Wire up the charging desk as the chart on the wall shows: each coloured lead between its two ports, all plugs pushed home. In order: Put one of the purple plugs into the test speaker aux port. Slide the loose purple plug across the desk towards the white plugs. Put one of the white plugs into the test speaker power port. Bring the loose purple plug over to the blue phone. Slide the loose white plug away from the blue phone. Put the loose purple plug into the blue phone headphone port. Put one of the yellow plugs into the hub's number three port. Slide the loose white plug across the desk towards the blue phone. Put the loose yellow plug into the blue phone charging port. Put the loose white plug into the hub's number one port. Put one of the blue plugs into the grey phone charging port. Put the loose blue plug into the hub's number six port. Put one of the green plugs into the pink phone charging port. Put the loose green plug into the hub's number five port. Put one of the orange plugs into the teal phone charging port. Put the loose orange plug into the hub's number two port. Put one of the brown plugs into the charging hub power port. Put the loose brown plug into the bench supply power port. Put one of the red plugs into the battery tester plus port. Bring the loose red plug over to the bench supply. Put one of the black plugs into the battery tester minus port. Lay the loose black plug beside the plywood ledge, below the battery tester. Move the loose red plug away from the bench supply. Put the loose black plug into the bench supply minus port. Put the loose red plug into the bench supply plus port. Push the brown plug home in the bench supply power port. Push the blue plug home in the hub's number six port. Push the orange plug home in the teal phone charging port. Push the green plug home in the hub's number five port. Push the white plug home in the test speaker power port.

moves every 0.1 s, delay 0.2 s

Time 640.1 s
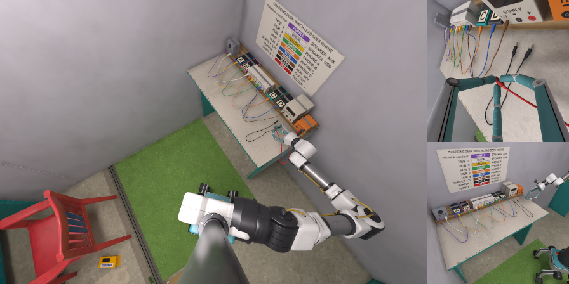C568 R592758376478566572518575437009t500489698i510505699m490504699e629684240

R538471525492521500500
R544479529492522500500
R547484531492522499500
R547486532492522499500
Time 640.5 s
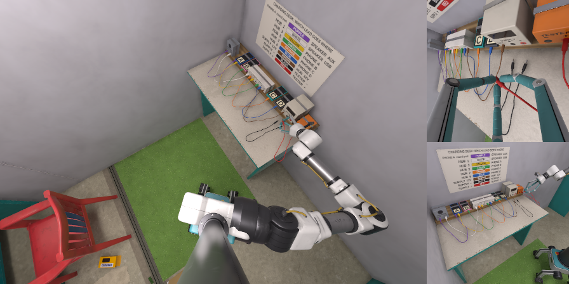C568 R604747383495572569502569428009t500489698i510505699m490504699e630683246

R546492531492522499500
R543497528492520499500
R530500519494515499500t500501500m503499499
Ri499499500
